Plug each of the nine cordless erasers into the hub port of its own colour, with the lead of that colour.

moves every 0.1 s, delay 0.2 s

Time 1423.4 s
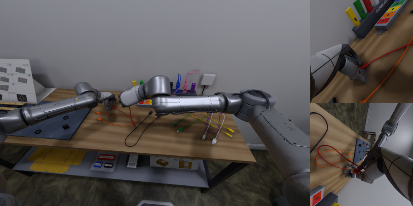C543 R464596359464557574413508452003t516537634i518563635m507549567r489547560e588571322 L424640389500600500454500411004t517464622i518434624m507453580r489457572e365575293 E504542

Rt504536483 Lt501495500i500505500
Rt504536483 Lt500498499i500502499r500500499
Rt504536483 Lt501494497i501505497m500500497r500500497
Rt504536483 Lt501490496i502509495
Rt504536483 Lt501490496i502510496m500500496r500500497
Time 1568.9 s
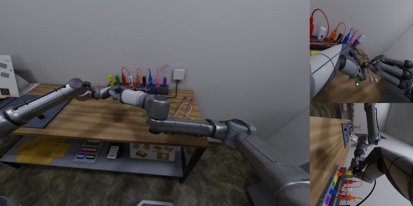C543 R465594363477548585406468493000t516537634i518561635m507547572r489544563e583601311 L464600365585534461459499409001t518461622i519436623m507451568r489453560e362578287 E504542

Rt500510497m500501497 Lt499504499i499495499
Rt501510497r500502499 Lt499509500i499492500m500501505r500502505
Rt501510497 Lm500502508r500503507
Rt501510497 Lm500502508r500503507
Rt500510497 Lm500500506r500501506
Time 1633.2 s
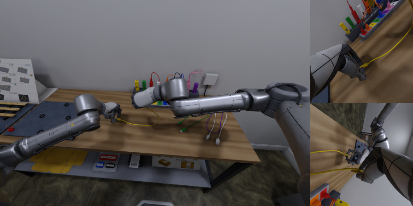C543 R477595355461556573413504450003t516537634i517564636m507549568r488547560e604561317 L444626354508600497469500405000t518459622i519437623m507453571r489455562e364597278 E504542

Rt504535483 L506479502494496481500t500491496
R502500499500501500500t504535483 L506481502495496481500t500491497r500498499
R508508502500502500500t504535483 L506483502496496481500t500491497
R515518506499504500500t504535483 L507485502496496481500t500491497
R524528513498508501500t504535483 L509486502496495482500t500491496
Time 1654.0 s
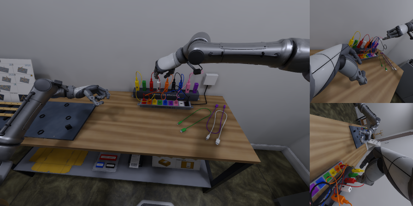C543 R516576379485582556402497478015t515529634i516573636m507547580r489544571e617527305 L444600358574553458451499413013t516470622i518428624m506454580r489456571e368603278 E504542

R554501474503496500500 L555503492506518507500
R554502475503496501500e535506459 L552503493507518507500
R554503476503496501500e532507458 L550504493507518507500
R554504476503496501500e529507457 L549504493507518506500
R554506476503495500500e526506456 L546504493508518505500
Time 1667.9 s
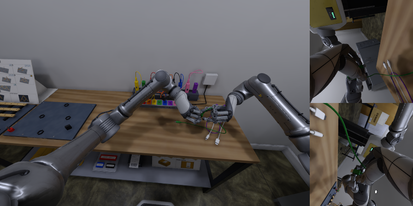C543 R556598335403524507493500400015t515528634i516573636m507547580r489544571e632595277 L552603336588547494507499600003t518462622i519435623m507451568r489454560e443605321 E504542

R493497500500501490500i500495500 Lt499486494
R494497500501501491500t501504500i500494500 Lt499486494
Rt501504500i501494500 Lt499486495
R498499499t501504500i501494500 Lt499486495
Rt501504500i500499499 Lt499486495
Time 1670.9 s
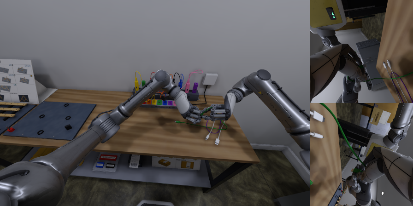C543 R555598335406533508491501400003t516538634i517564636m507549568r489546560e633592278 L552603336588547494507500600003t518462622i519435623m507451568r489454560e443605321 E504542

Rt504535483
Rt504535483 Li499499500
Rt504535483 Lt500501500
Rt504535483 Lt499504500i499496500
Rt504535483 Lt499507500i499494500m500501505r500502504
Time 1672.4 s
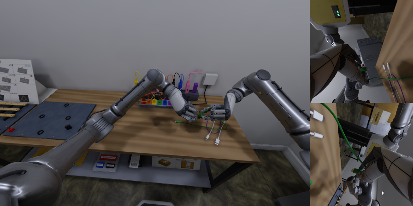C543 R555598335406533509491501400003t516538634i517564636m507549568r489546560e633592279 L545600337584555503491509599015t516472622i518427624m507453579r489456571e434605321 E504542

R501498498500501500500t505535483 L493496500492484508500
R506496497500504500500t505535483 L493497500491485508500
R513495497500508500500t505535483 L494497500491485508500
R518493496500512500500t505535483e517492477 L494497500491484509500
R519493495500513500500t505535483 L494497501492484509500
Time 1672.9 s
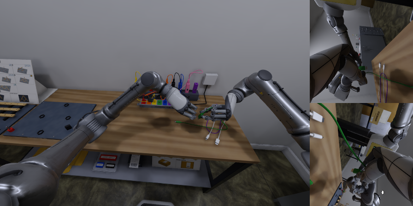C543 R557598335406533512488501401003t516538634i517564636m507549568r489546560e635592275 L541599338573567514465520591015t516471622i518427624m507453580r489456571e428604320 E504542

R517493495500512500500t505535483 L494497501492485508500
R513495496500509500500t505535483 L494498501492485508500
R510496498500507500500t505535483 L494499502491484508500
R507496499500504500500t505535483e502503492 L494499503491484508500
R503498498500502500500t505535483e499506497 L495499502491484509500
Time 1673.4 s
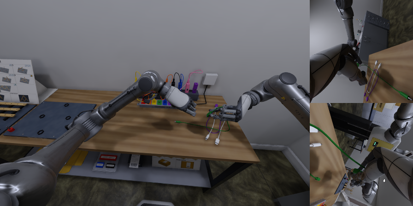C543 R565595335411533530469501405003t516538634i517564636m507549568r489546560e643588263 L538599340556580521438524574015t516471622i518427624m507453580r489456571e424601321 E504542

Rt505535483 L495499502492485509500
Rt505535483 L495498502492485508500
Rt505535483 L494499503492484508500
Rt505535483 L494500503491484509500
Rt505535483 L495500503491484509500
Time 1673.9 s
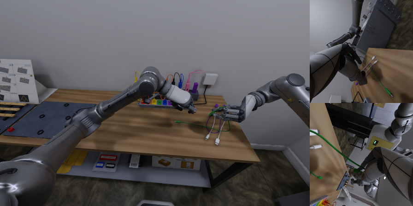C543 R567594334412533533466501406003t516538634i517564636m507549568r489546560e643589262 L535599341537590520417523550015t516471622i518427624m507453580r489456571e423598323 E504542

Rt505535483 L495500503491485509500
Rt505535483 L494501504492485509500
Rt505535483 L493501505492484509500
Rt505535483 L493501505492484508500
Rt505535483 L494501505491484508500
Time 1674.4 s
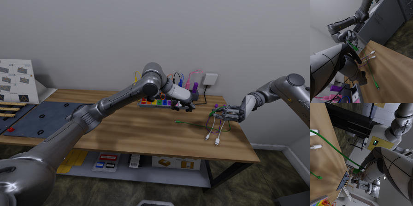C543 R567594334411533532466501406003t516538634i517564636m507549568r489546560e643589262 L532600343517598513403514522015t516471622i518427624m507453580r489456571e425594325 E504542

Rt505535483 L494502506492485508500
Rt505535483 L494502506493488507500
Rt505535483 L494502504495491506500
Rt505535483
Rt505535483
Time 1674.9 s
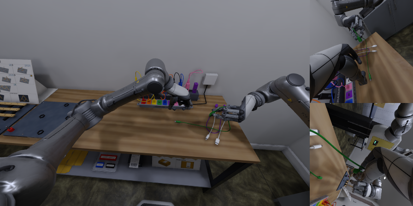C543 R567594334411533532466501406003t516538634i517564636m507549568r489546560e643589262 L528601346502600501400502495015t516471622i518427624m507453580r489456571e426590327 E504542

Rt505535483
Rt505535483
Rt505535483
Rt505535483 Le490482505
Rt505535483 Le481464510
Rt505535483 Le478454511
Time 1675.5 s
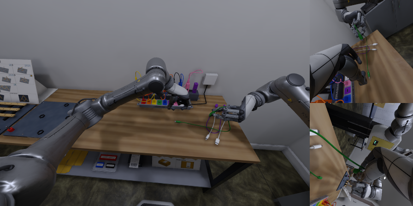C543 R567594334411533532466501406003t516538634i517564636m507549568r489546560e643589262 L528602347500600500400500493015t516471622i518427624m507453580r489456571e425588328 E504542

R499499499t505535483 Le481454509
Rt505535483 Le488458507
Rt505535483
Rt505535483
Rt505535483
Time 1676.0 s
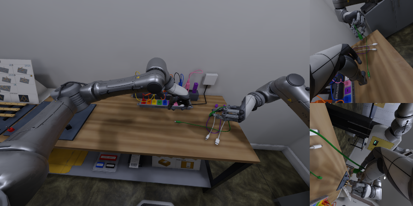C543 R567594334411533532466501406003t516538634i517564636m507549568r489546560e643589262 L528602347500600500400500493015t516471622i518427624m507453580r489456571e417568332 E504542

Rt505535483
Rt505535483
Rt505535483 L499500501500497500500t500499500i500501500
Rt505535483 L500501504500492500500t500495499i500505498m500500499r500500499
Rt505535483 L500503507500487500500t500498500i500502500m500501500r500501500
Rt505535483 L500505509500483499500t500497499i500503499m500501500r500501500
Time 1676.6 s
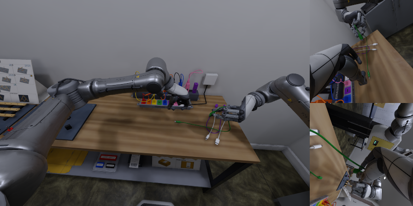C543 R567594334411533532466501406003t516538634i517564636m507549568r489546560e643589262 L528602347500600500401500490014t516470622i518428624m507453580r489456571e417568332 E504542

Rt505535483 L500506509501481499500t500492498i501508498m500500498r500500498
Rt505535483 L500507508501480500500t500500501i500501500m500499500r500499500
Rt505535483 L500507507500480500500t500502501
Rt505535483 L501508506500480500500
Rt505535483 L501508505501480500500m500500501
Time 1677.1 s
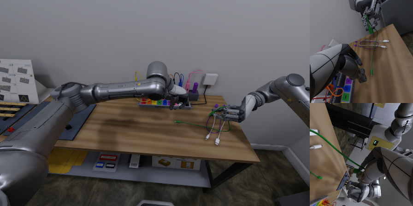C543 R567594334411533532466501406003t516538634i517564636m507549568r489546560e643589262 L528606352500600500410500457008t517466622i518432623m507453579r489456571e419573331 E504542

Rt505535483 L500509505501480500500
Rt505535483 L499510504500480500500
Rt505535483 L499510504500480500500e513508500
Rt505535483 L500510504501480500500
Rt505535483 L500511503501480500500
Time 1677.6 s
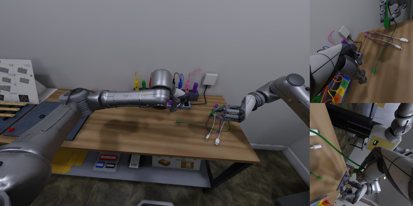C543 R567594334412533532466501406003t516538634i517564636m507549568r489546560e643589262 L529610355500600499428500430009t517468622i518431623m507453580r489456571e424579331 E504542

Rt505535483 L500513503500480500500
Rt505535483 L500514502500480501500
Rt505535483 L499516502501480501500
Rt505535483 L499517501501480500500
Rt505535483 L500519501501482500500
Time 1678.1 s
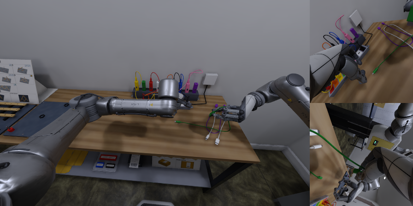C543 R567594334412533532466501406003t516538634i517564636m507549568r489546560e643589262 L529617357500600500458500409009t517468622i518431623m507453580r489456571e431586330 E504542

Rt505535483 L500519500500487500500
Rt505535483 L499514500500493500500
Rt505535483 L499507499500497500500
Rt505535483
Rt505535483
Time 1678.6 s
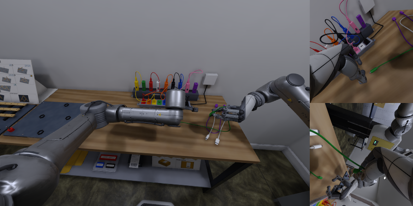C543 R567594334412533532466501406003t516538634i517564636m507549568r489546560e642589262 L529626358500600500480500402009t517468622i518431623m507453580r489456571e436592328 E504542

Rt505535483
Rt505535483 L499506498500499500500
Rt505535483 L501519497500496500500e505508496
Rt505535483 L501527496500495500500e506512494
Rt505535483 L501525497
Rt505535483 L500520498
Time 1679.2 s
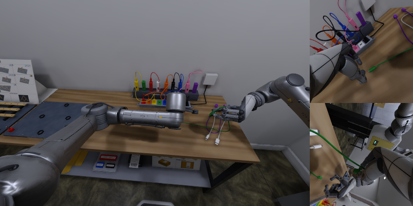C543 R567595334411533532466501406003t516538634i517564636m507549568r489546560e642589262 L530632357500600500484500401009t517468622i518431623m507453580r489456571e437595326 E504542

Rt505535483 L499513499501500500500
Rt505535483 L500508499
Rt505535483 L504504499
Rt505535483 L505501498
Rt505535483 L503500498
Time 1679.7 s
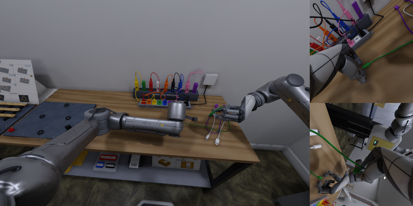C543 R567595334411533532466501406003t516538634i517564636m507549568r489546560e643589262 L531639357500600500485500401009t517468622i518431623m507453580r489456571e438599324 E504542

Rt505535483
Rt505535483 Li500499501
Rt505535483
Rt505535483
Rt505535483
Rt505535483e501496502
Rt505535483e505486502 Li499499501
Rt505535483e508479501
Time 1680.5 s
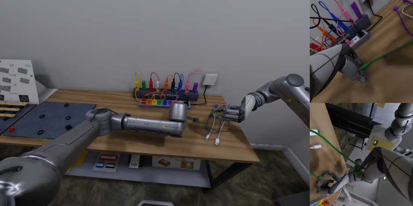C543 R567595335411533532466501406003t516538634i517564636m507549568r489546560e643589262 L532639357500600501485501401009t517468622i518431623m507453580r489456571e439599324 E504542

Rt505535483
Rt505535483 L499501499i499498501
Rt505535483
Rt505535483
Rt505535483
Rt505535483
Rt505535483 Lt500497500i500503501
Rt505535483 Lt501495500i501504500
Rt505535483 Lt501495500i501505500
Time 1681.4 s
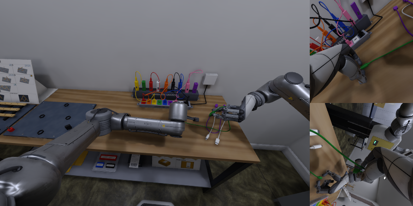C543 R567594335411533532466501406003t516538634i517564636m507549568r489546560e645583262 L532639357500600501485501401009t517467622i518431623m507453580r489456571e439599325 E504542

Rt505535483 Lt501495500i501505500
Rt505535483 Lt501495500i500504500
Rt505535483 Lt501495500i500504501
Rt505535483 Lt500498499i500502499
Rt505535483 Lt500494497i501506497m500500497r500500498
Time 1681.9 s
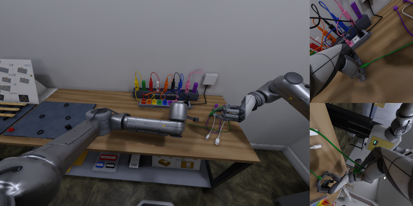C543 R567594335411533532466501406003t516538634i517564636m507549568r489546560e645583262 L532639357500600501485501401000t518461623i519436624m507453580r489456571e439599325 E504542

Rt505535483 L499501499t501490496i502510495r500500497
Rt505535483 Lt501490496m500500496r500500497
Rt505535483 L499497499t500490496m500500497r500500497
Rt505535483 L499491499t500490496m500500497r500500497
Rt505535483 L497482499t500490497m500500497r500500497
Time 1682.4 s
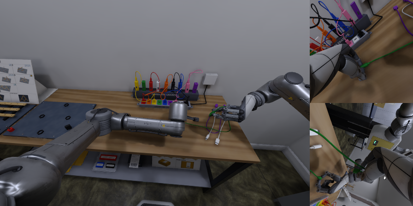C543 R567594335411533532466501406003t516538634i517564636m507549568r489546560e645583262 L532639357500600501485501401000t518460622i520437623m507453576r489456568e439599324 E504542

Rt505535483 L494473499t500491497m500500497r500499497e498485507
Rt505535483 L490468499499499496500t500491497m500500497r500499497
Rt505535483 L485467500498498489500t500491497m500500497r500499497
Rt505535483 L480472500497498484500t500491497m500500497r500499497
Rt505535483 L478475500498498481500t500491497m500499497
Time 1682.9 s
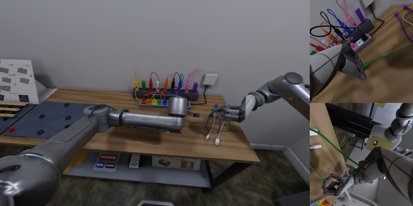C543 R567595334411533532466501406003t516538634i517564636m507549568r489546560e645583262 L528627357507600499486500401000t518459622i519437623m507453571r489455562e434595326 E504542

R492501502500501499500t505535483 L477479499498497480500t500491496r500499499
R482506506499503499500t505535483e490518509 L476481499498497480500t500491496m500499499
R469510512499505499500t505535483 L475483500498497481500t500491497
R459514517498508499500t505535483 L473484500498498481500t500491497e459513477
R453516521498510499500t505535483 L472486500498498480500t500491497e459514474
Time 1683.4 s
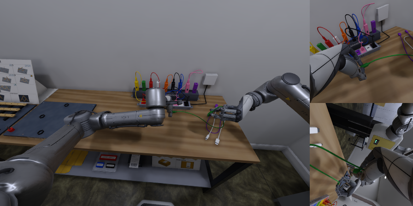C543 R561597337413535535463500407003t516538634i517564636m507549568r489546560e642588265 L518616357539592497491501400000t518459622i519437623m507452568r489454560e414602318 E504542

R451517522498512498500t505535483 L470487499498498480500t500491497e461515470
R452517522497513498500t505535483 L468488499498497480500t500491497e461517465
R453515523497515498500t505535483 L467487499499497480500t500491496e462515462
R454516524496517497500t505535483 L464489499499497480500t500491496
R457515525496519497500t505535483 L462490499500497480500t500491497
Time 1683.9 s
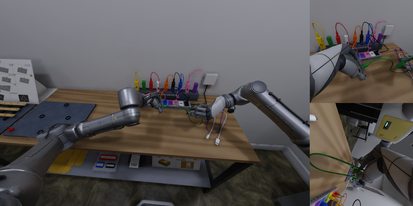C543 R537606350423539550445497417003t516538634i517564636m507549568r489546560e634595274 L505608357568573497495500400000t518459622i519437623m507452568r489454560e394609302 E504542

R461514524496520497500t505535483 L458490499500498480500t500491497
R466512522496520497500t505535483 L455490499500498480500t500491497
R471510521496519497500t505535483 L455491499500498482500t500491496
R475509520496519497500t505535483 L460493499500498485500t500491496
R478508519496519497500t505535483 L468495500500498489500t500491497
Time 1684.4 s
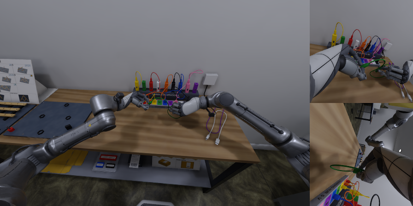C543 R519614363444548568421495439003t516538634i517564636m507549568r489546560e627597284 L485602357589546500499501400000t518459622i519437623m507452568r489454560e376613279 E504542

R480506518497519497500t505535483 L477497500500499492500t500491497
R483505517497520497500t505535483 L486498499500499495500t500491497
R486505517496520497500t505535483 L494498499t500491497
R488505517496520497500t505535483 Lt500491497
R490504518496520497500t505535483 Lt500491496
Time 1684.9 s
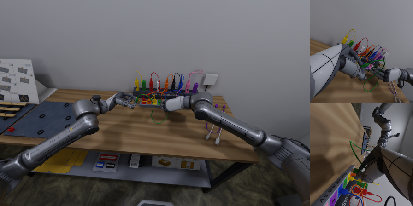C543 R511617372468555577406495465003t516538634i517564636m507549568r489546560e613607290 L474600357594534502502500400000t518459622i519437623m507452568r489454560e369610269 E504542

R492503517497519498500t505535483 Lt500491496
R494502514497517498500t505535483 Lt500491497
R496502512497515497500t505535483 Lt500491497
R498501512497513497500t505535483 Lt500491497
R499502515498510498500t505535483 Lt500491496
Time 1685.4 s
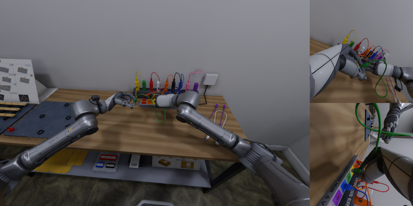C543 R507620382497562578400498497003t516538634i517564636m507549568r489546560e596617293 L474600357594534502502500400000t518459622i519437623m507452568r489454560e369610269 E504542

R500503520t505535483 Lt500491496
R501503522t505535483 Lt500491497
R502503519t504535483 Lt500491497i501510496
R502502513t504535483 Lt500491497
Rt504535483 Lt500491496
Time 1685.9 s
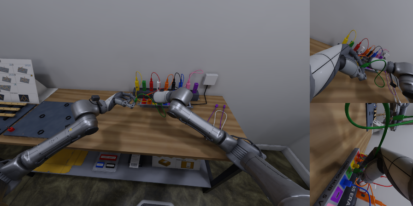C543 R507622391505564577400500506002t516538634i517564636m507549568r489546560e590616298 L474600357594534502502500400000t518459622i519437623m507452568r489454560e369610269 E504542

R501499500t504535483 Lt501491496
Rt504535483 Lt500491496
Rt504535483 Lt500491497
Rt504535483 Lt500491497
Rt504535483 Lt500491497
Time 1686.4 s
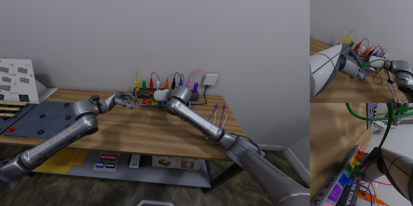C543 R507622393505564577400500506002t516538634i517564636m507549568r489546560e589615298 L474600357594534502502500400000t518460622i519438623m507452568r489454560e369610269 E504542

R502499499t504535483 L502500499t500491497
R503499499t504535483 Lt500491497
Rt504535483 L502499499t500491497i502510495
Rt504535483 Lt500491496
Rt504535483 Lt500491496
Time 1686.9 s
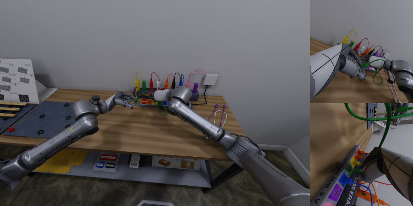C543 R508622393505564577400500506002t516538634i517564636m507549568r489546560e590615298 L474600357594534502502500400000t518460622i519438623m507452568r489454560e369611269 E504542

R501500499t504535483 L501499498t500491496
R502502497502498501500t504535483 Lt500491497
R503503496504496502500t504535483 Lt500491497
R503503497t504535483 Lt500491497
R501503498t504535483 Lt500491497
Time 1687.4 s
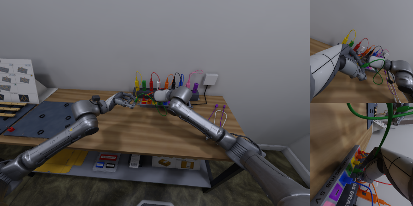C543 R508623392502562578400499504002t516538634i517564636m507549568r489546560e592616297 L475600357594534502502500400000t518460622i519438623m507452568r489454560e369611269 E504542

R500503499500500501500t504535483 Lt500491497
R500503499t504535483 Lt500491497
R501503499t504535483 Lt500491497
R501504499t504535483 Lt500491496
R501504499t504535483 Lt500491496
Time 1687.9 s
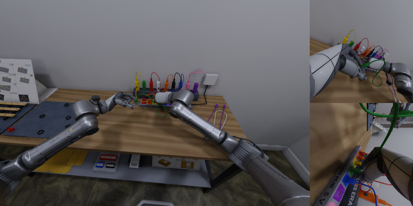C543 R508624392501561579400498503003t516538634i517564636m507549568r489546560e592617295 L475600357594534502502500400000t518460622i519438623m507452568r489454560e369611269 E504542

Rt504535483 Lt500491497
Rt504535483 Lt500491497
Rt504535483 Lt500491497
Rt504535483 Lt500491497
R501504500500500500500t504535483 Lt500491497
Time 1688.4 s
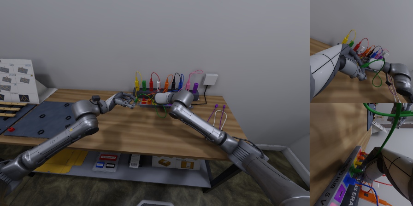C543 R508625393501561579400498503002t516538634i517564636m507549568r489546560e592618295 L475600357594534502502500400000t518460622i519438623m507452568r489454560e369611269 E504542

R501506500t504535483 Lt500491497
R502508499t504535483 Lt500491497
R502509499t504535483 Lt500491497
R502510500t504535483 Lt500491497
R502511500t504535483 Lt500491497
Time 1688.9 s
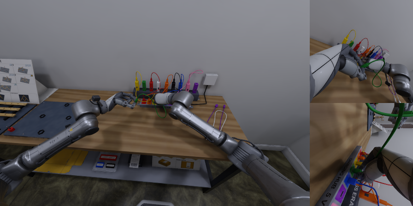C543 R508626393500560580400497502002t516538634i517564636m507549568r489546560e592618295 L475600357594534502502501400000t518460622i519438623m507452568r489454560e369611270 E504542

R502511500t504535483 Lt500491497
R502510501t504535483 Lt500491496
R502509500t504535483 Lt500490496
Rt504535483 Lt500491497
R502506500t504535483 Lt499491497
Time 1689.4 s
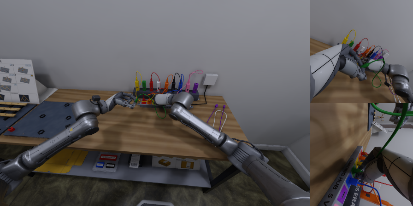C543 R508627393500560580400497502002t517538634i517564636m507549568r489546560e592619295 L475600357594534502502501400000t518460622i519438623m507452568r489454560e370611270 E504542

R502504500t504535483 Lt499491497
Rt504535483 Lt499491497
Rt504535483 Lt499491497
Rt504535483 Lt499491497
Rt504535483 Lt499491497
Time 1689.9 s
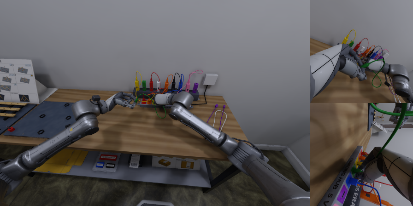C543 R508626393500560580400497502002t517538634i517564636m507549568r489546560e592619295 L475600357594534502502501400000t518460622i519438623m507452568r489454560e369611269 E504542

R502504499t504534484i508462481 Lt499491496
R501502499t502525489i505472487m500500502r500499503 Lt499490496
R501500498t500507497i502491496m500498507r500499506 Lt499491497
R501499497t499494500i500505499m499499508r500496508 Lt499491497
R501498496t499492500i499508499m499499509r500497508 Lt499491497
R501496494t499492501i499507500r500499508e499503498 L501497499t499491497
R502492492r500501506 L501495499t499491497
